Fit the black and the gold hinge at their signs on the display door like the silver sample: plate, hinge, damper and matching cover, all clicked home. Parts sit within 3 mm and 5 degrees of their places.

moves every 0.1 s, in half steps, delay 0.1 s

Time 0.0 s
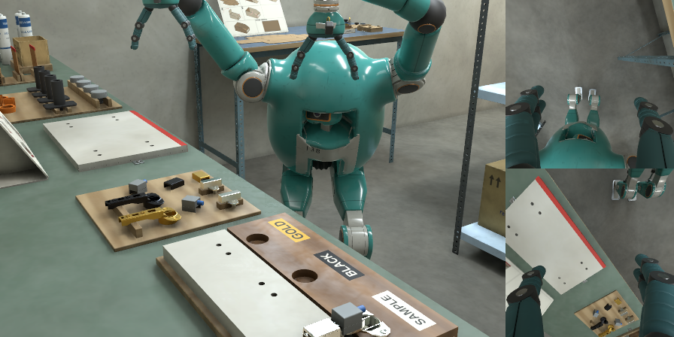C520 R443551616500600500600500494126t500425646i512574647m488574647e451529681 L543567598500600499400500505126t500575645i512426647m488426647e608536622

hold
R500494500 L500494500e499504494
R501478503e502480504 L501478503e494504487
R501460503e504464505 L501460503e492494487
R501452503e503456502 L499452502e489484491
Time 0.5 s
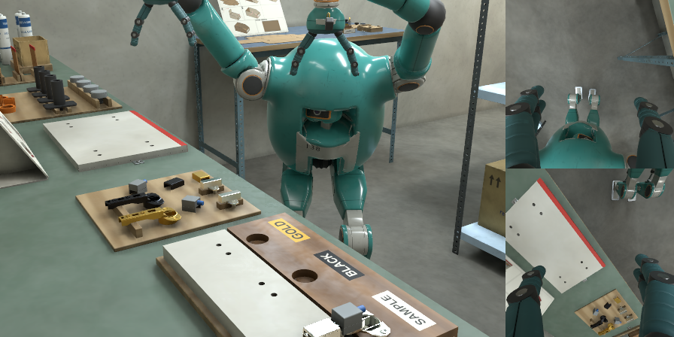C520 R443548617500600500600500494126t500425646i512574647m488574647e452527681 L543564599500600499400500505126t500575645i512426647m488426647e608536620

R500454500e504456501 L500454500e489478495
R499464497e501460503 L499464497e494474498
R501478496e499474502 L501478496e497478501
R499494497e500492500 L499494497
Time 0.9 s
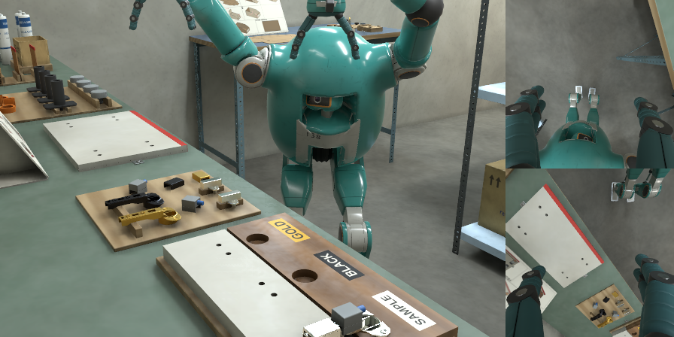C520 R443538617500600500600500494126t500425646i512574647m488574647e452517681 L543554599500600499400500505126t500575645i512426647m488426647e606531619

R498502499
hold
hold
hold
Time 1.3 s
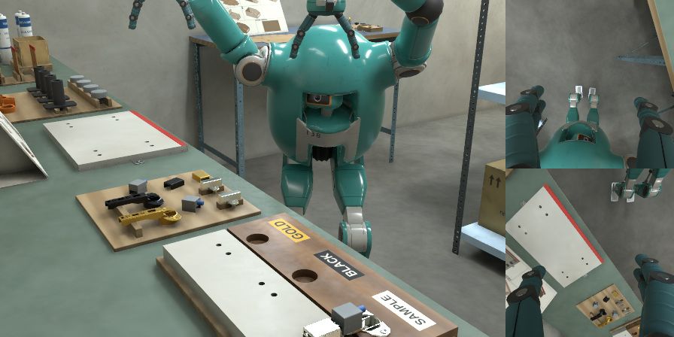C520 R443538617500600500600500494126t500425646i512574647m488574647e452516681 L543554598500600500400500505126t500575645i512426647m488426647e606531619

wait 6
B501501499
B505503494
R501500498 B511506487
B519510478
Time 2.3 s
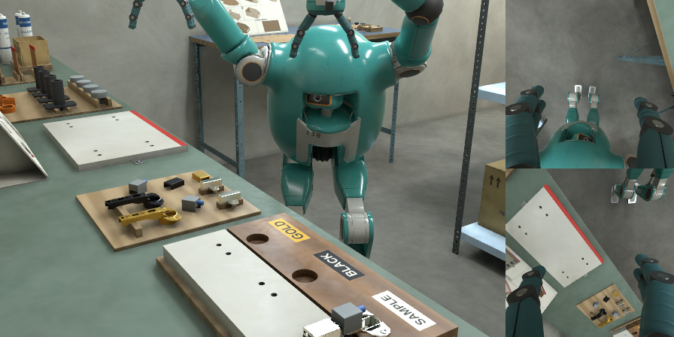C520 R443538617500600500600500493126t500425646i512574647m488574647e453516681 L543554598500600499400500506126t500575645i512426647m488426647e605531618

B526514471
B533517463
B538520457
B544522450
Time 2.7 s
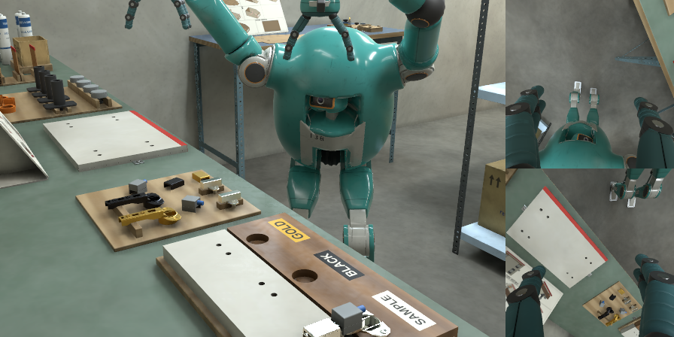C520 R440538616500600500599500485126t500425646i512574647m488574647e455516679 L538554589500600499401500514126t500575645i512426647m488426647e602531604

B549524445
B553526440
B556528436
B560529432
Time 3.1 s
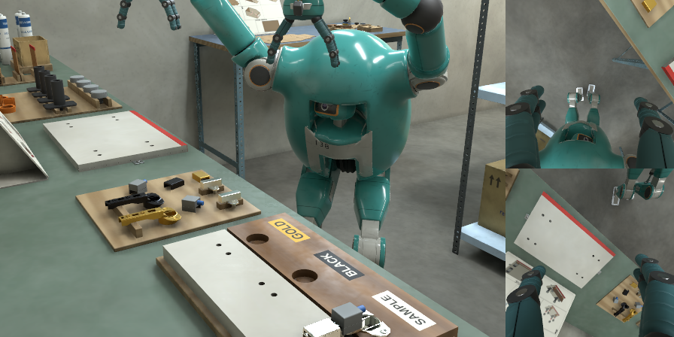C520 R433538615501600500595499469126t500425646i512574647m488574647e459516675 L526554572500600500405500530126t500575645i512426647m488426647e591531577

B562530430
B564530429
B564530429
B564530428
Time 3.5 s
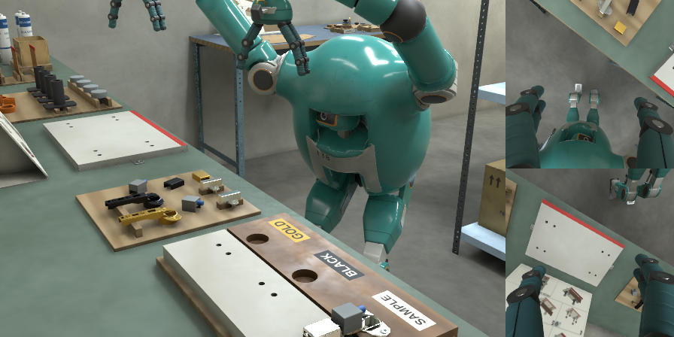C520 R426538615501600500586500449126t500425646i512574647m488574647e463516669 L507554554500600500413500549126t500575645i512426647m488426647e572531545

B562530429
B561530431
B558528435
B555527438
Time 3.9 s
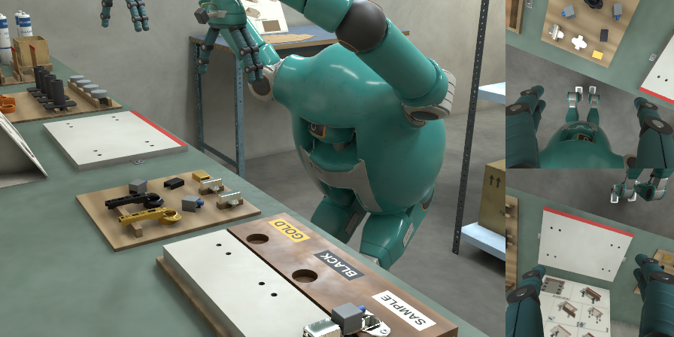C520 R418538617501600500574500432126t500425646i512574647m488574647e465516662 L484554540500600500426500567126t500575645i512426647m488426647e546531517

B550525442
B546523448
B540520455
B534518461
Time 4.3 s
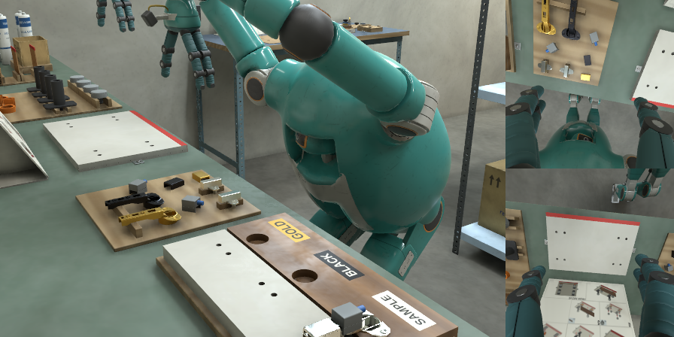C520 R411538620501600500560500420126t500425646i512574647m488574647e466516656 L463554533500600500439500579126t500575645i512426647m488426647e520531499

B528515468
B521511475
B514507483
B507504491
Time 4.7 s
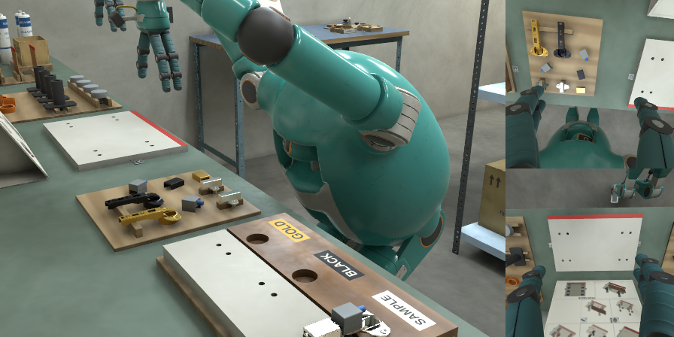C520 R408538622501600500552500415126t500425646i512574647m488574647e466516652 L450554530500600500447500585126t500575645i512426647m488426647e504531491

hold
hold
hold
hold
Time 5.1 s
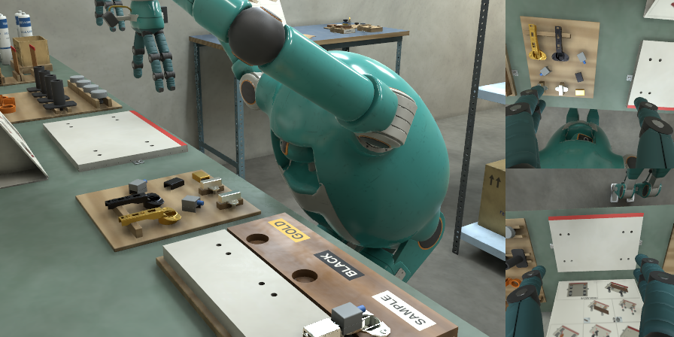C520 R408538624501600500551500414126t500425646i512574647m488574647e466516652 L449554530500600500448500586126t500575645i512426647m488426647e501531490

hold
hold
hold
L505504496t500496500i500504500m500504500
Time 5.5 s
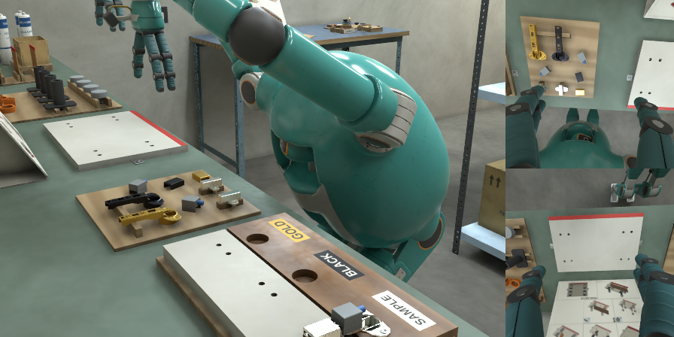C520 R408538623501600500551500414126t500425646i512574647m488574647e466516652 L449554530500600500448500586126t500575645i512426647m488426647e501531490

L510508492t500488500i500512500m500512500e511496483
L515510488t500488500i500512500m500512500e517492478
L517510485t500490500i500511500m500511500e518494476
L519514482t500493500i500511500m500511500e517502471
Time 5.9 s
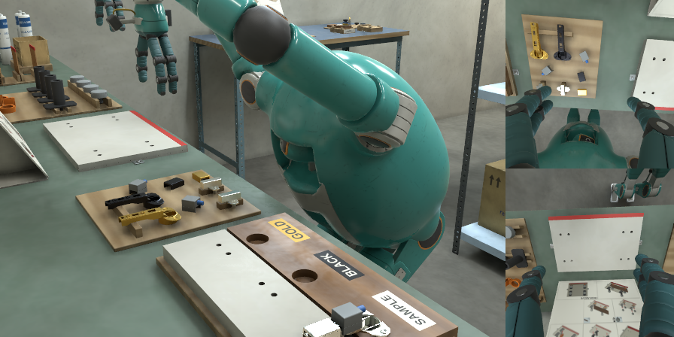C520 R408538623501600500551500414126t500425646i512574647m488574647e466516652 L451556528499600500448500586108t500563646i512438647m488438647e503530487

L522516481t500495500i500511500m500511500
L527518477t500495500i500511500m500511500
L529520474t500494500i500511500m500511500
L532522473t500492500i500511500m500511500
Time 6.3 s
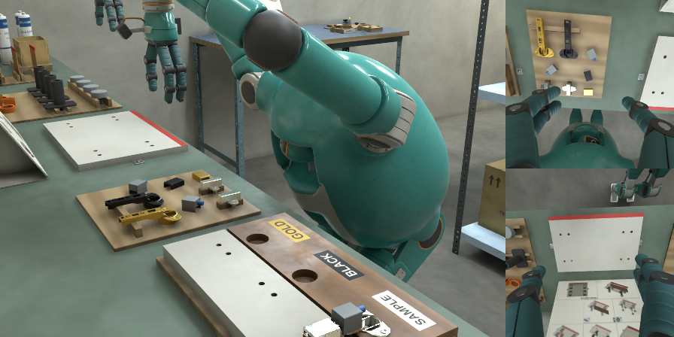C520 R408538624501600500551500414126t500425646i512574647m488574647e466516652 L456560524499600500448500586088t500556646i512451647m488451647e507531480

L534524470t500491500i500511500m500511500
L538526468t500491500i500512500m500512500
L538526468t500491500i500512500m500512500
L538526468t500491500i500512500m500512500
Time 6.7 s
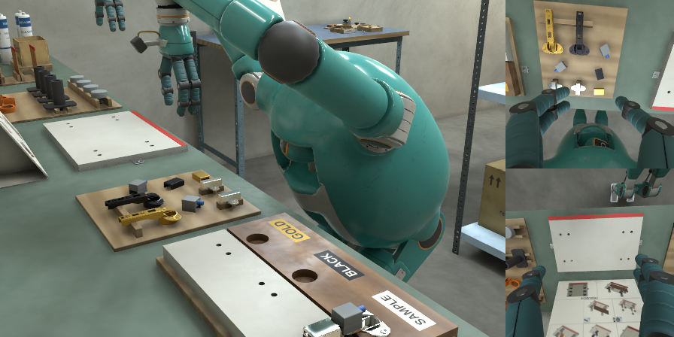C520 R408538623501600500551500414126t500425646i512574647m488574647e466516652 L464565517499600500448500586063t500546646i512465647m488465647e513534470

L536528467t500492500i500513500m500513500
L536528467t500489500i500506500m500506500
L538528468t500488499i500506499m500506499e540512464
L538528468t500487499
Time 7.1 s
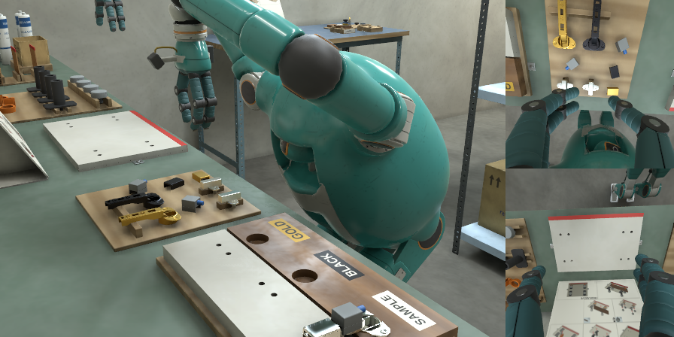C520 R408538623501600500551500414126t500425646i512574647m488574647e466516652 L472571510499600500448500586040t500534646i512477647m488477647e520538461

L535530468t500496499i500504499m500504499
L534532470t500485495i500514496m500514496
L532536473t500496500i500501500m500501500
L529538474t500498501
